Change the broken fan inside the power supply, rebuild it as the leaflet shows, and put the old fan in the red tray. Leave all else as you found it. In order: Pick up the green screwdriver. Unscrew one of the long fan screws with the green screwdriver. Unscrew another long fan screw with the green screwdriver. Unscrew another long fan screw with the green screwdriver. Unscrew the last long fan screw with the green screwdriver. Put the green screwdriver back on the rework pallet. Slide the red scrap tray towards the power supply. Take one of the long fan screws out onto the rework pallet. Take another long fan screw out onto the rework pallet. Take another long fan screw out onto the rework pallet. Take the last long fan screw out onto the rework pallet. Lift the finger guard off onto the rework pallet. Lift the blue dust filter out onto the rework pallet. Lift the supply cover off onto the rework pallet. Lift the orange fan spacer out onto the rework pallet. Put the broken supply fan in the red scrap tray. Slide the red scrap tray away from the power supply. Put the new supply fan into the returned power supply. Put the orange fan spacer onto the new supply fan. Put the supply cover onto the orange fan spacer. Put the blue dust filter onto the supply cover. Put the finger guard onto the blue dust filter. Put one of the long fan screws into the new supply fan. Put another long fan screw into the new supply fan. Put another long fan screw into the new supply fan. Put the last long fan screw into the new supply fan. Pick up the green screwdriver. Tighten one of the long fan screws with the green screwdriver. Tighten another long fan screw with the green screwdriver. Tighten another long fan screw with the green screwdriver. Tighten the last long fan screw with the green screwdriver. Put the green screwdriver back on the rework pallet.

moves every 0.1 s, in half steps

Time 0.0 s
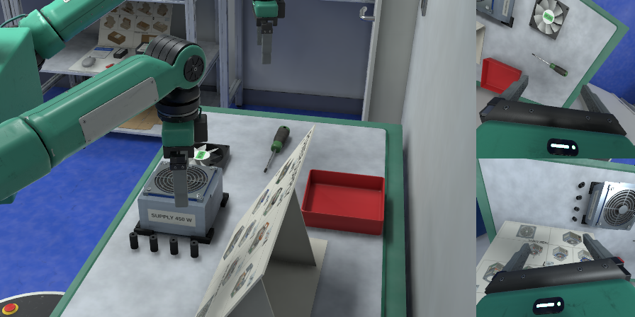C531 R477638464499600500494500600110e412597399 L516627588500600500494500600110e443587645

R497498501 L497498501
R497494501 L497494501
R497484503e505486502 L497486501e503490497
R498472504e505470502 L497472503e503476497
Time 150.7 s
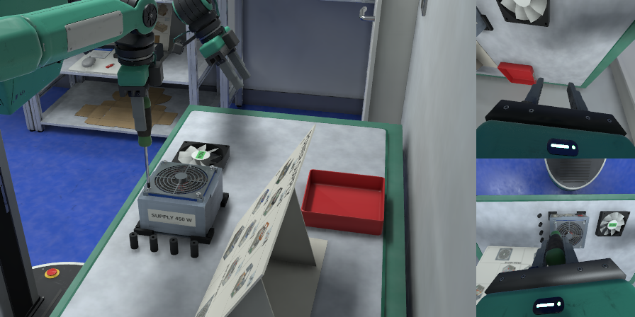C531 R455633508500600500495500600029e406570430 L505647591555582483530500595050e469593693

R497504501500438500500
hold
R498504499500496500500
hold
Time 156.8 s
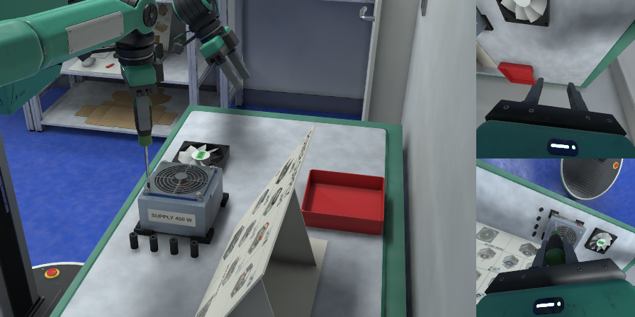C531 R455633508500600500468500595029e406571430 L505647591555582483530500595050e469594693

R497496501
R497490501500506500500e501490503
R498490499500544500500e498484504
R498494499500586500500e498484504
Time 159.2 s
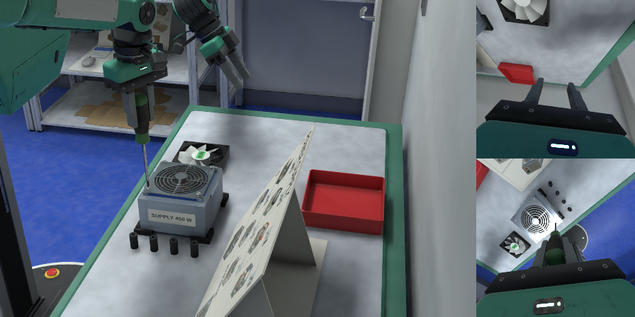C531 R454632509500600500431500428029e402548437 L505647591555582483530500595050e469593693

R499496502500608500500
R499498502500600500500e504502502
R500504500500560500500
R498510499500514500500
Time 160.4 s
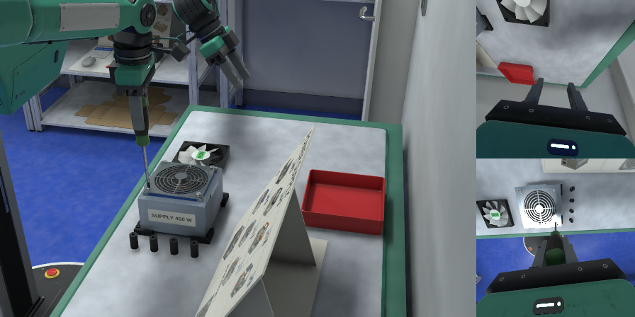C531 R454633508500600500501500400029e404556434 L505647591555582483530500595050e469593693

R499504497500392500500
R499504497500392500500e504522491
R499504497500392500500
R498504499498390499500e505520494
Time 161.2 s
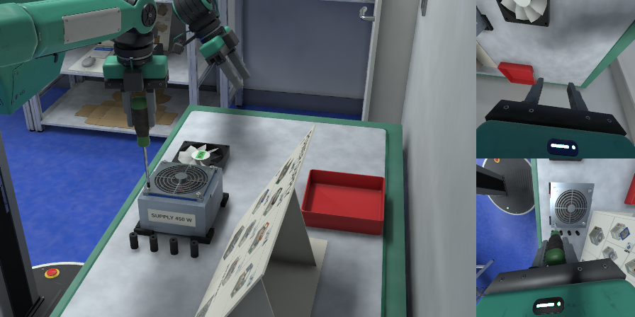C531 R455633508500600500600500508029e405564431 L505647591555582483530500595050e469593693

R498504499500392500500
R500504500500392500500
R500504500500392500500e505516498
R500504500500390500500
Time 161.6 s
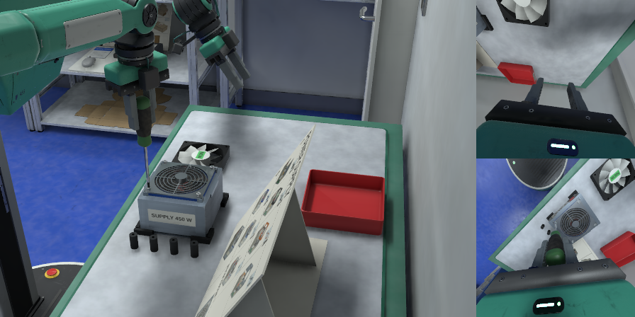C531 R455633508500600500563500578029e405567430 L505647591555582483530500595050e469594693

R497504501498390499500
R499504502498390499500e509516500
R499504502500390500500
R499504502500398500500
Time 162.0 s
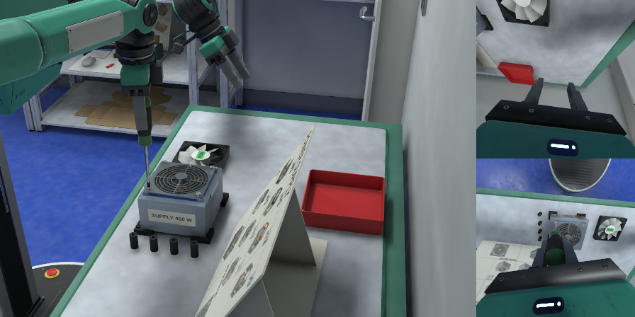C531 R455633508500600500486500599029e406570430 L505647591555582483530500595050e469593693

R497504501500436500500e503508499
R498504499500478500500
hold
hold
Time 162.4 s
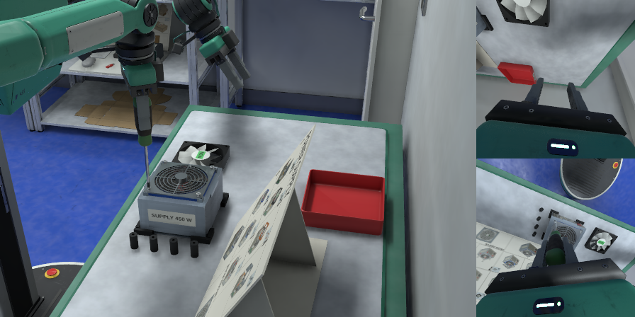C531 R455633508500600500469500595029e406571430 L505647591555582483530500595050e469593693

R497482501
R497462501498502499500
R504464502496522498500
R509478504492548499500
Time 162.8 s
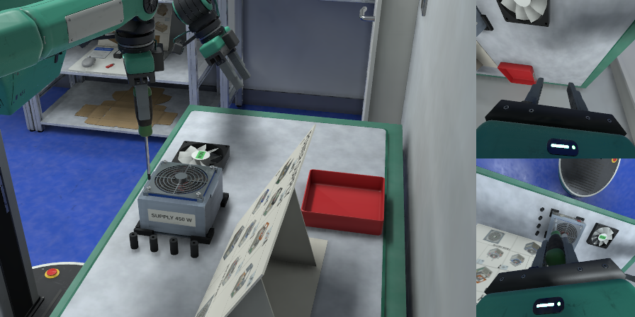C531 R456627508500600498481502598029e407568430 L505647591555582483530500595050e469593693

R513490506489564500500e526472525
R516496507489572500500e529470528
R516498507488574501500e532474532
R513500506488576503500e532480532
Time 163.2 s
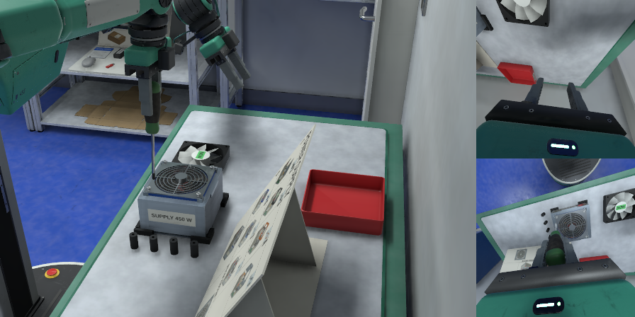C531 R460626510496599489535512593029e413562436 L505647591555582483530500595050e469593693

R513500506489576504500e530482531
R512500508490576507500e530484531
R511500509492576507500e527488528
R511500509491576509500e525492527
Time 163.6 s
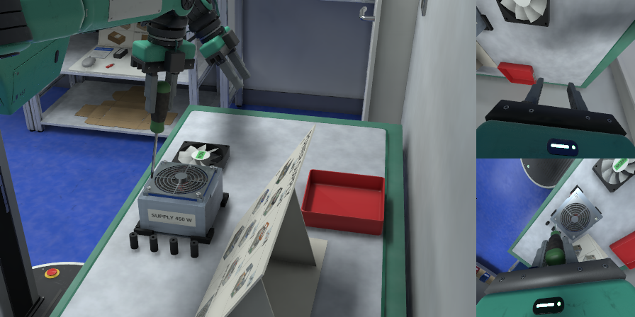C531 R463627511483598488579521557029e419558443 L505647591555582483530500595050e469593693

R511500509493576510500e522494523
R512500512495576511500e519498517 L495496496
R512500512497576512500e514500513 L486490478498508495500
R512500512499574513500e510504507 L472482455497518492500
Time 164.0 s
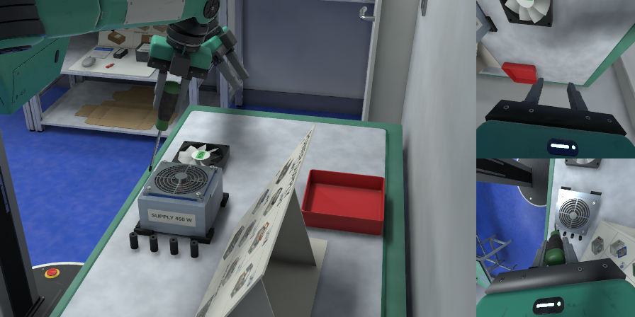C531 R466627514471595496595530511029e422557447 L504646589555581481532500595050e469593692

R513498515501576512500e504506500 L461472432496526489500
R513500515504576511500e498506495 L454466418493532486500
R516500514506576511500e493508490 L447466413492534483500
R518498515508574512500e491508487 L447464413491534485500
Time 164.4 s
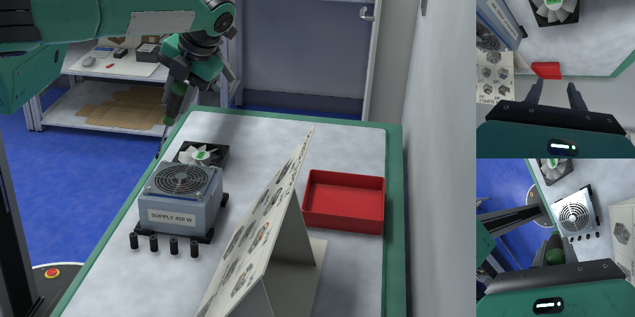C531 R470627517465592518582539458029e421558445 L495640572557574465553500585050e475592684

R519498517508574510500 L446464410491534487500
R519500515507572508500 L446464410489534486500
R514500513506556505500 L445466412488534488500e522498451
R511496509507540503500 L443464413487534490500e520496450
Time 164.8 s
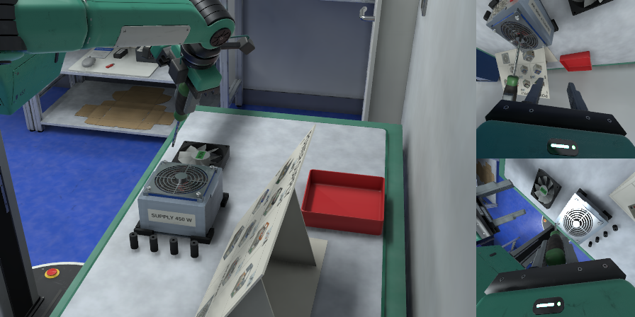C531 R475627520475588540546547425029e418559442 L481631550551564443575500566050e480591672

R505496504504522502500 L443464413485534489500e518500445
R499498502 L448468415485532489500e518504451
L465480427488526492500
R497498503500500500500 L481496439493518497500
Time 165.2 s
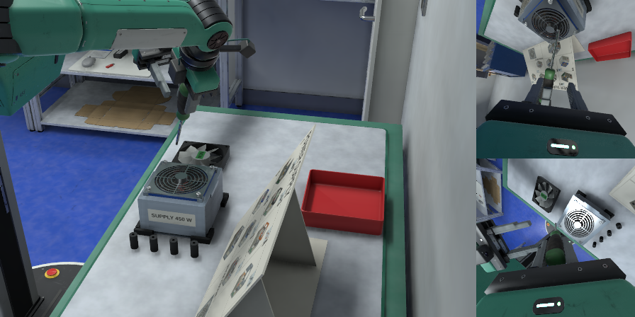C531 R475627521477588543540548422029e416560441 L472626532541555427587500549050e484592659

L502512448496510498500
R497498501 L513524456
L517526462
L514522469498500499500
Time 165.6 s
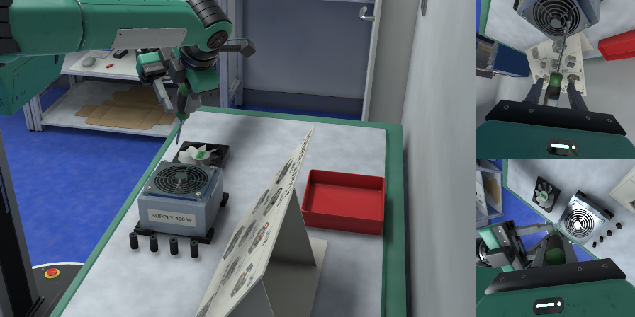C531 R475627521477588543540548422029e416560440 L475631522539554426589500546050e486596651

L507514484e501508483
hold
hold
hold
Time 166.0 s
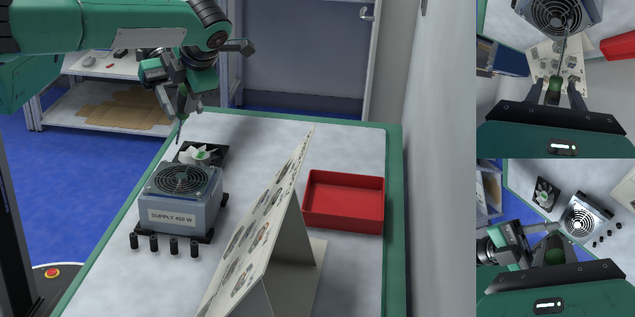C531 R475627521477588543540548422029e416559440 L476633520539554425589500546050e486597649

hold
hold
R498498504
L498496504
hold
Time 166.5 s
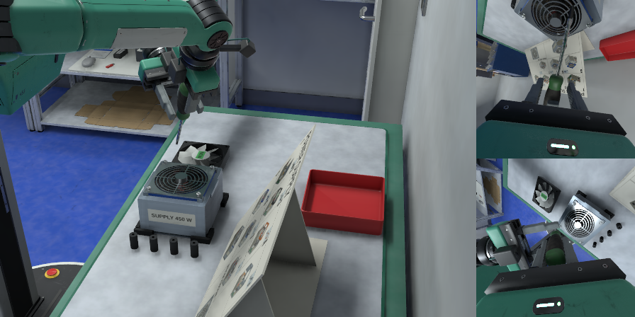C531 R475627521477588543540548422029e416559441 L476632521539554425589500546050e486597649

hold
hold
L497500501500500500460
L497500501500500500460
L498498504500500500460
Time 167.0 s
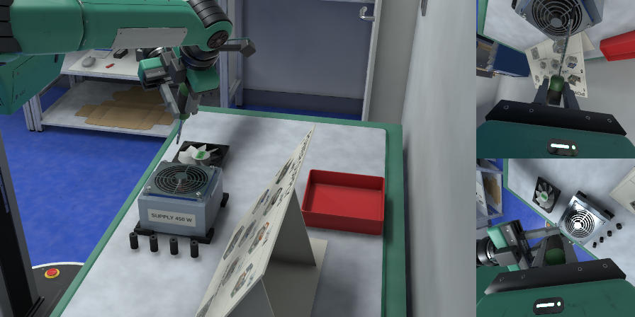C531 R475627521478588543540548422029e416559441 L476633520539554425589500546029e486597649

L500498504500500500490
L501498503500500500490
L501498503500500500490
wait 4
R497498501500500500521
hold
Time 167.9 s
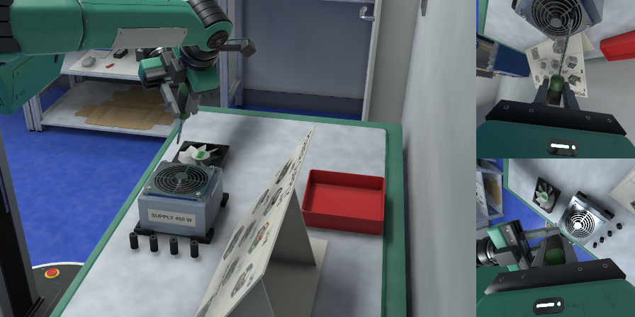C531 R475627521478588543540548422029e416560440 L476632521538554425589500546028e486597649

hold
hold
R497498503
hold
R500486496
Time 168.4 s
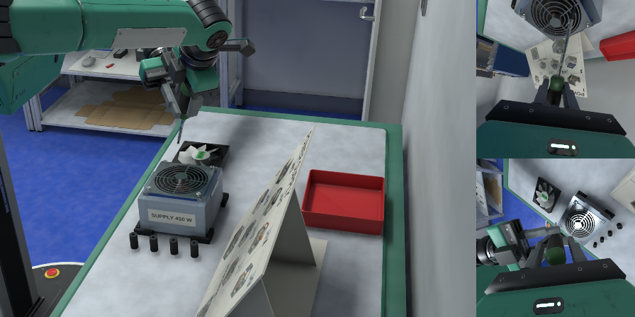C531 R475627521478587543540549422050e416560440 L476633521539554425589500546028e486597649

R507466485
R511448476
R512438473e491480505
R512440474
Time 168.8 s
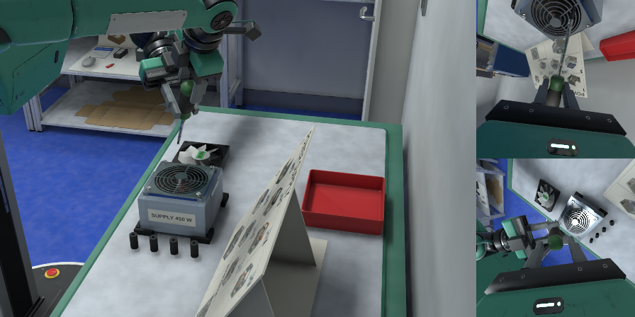C531 R478616515478587543540549422050e414557440 L476633521539554425589500546028e486597649

R512448479
R508464486 L502502510504496502500
R502484495 L512510521511490505500
L523518532519482511500
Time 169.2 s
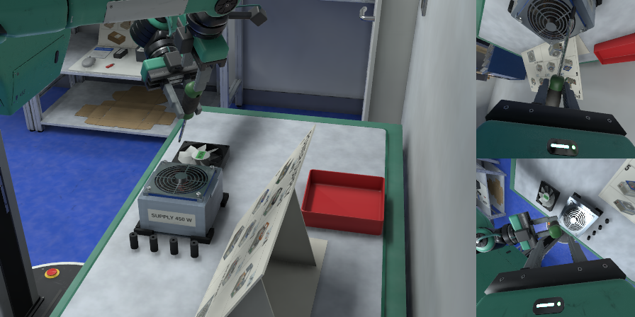C531 R480610512478587543540549422050e413555440 L478634523541560431586500551028e486596649

L529524544524476515500
L531526549527474519500
L534528551528474521500e499472502
R495506506498508499497 L532528552527472523500e499476497
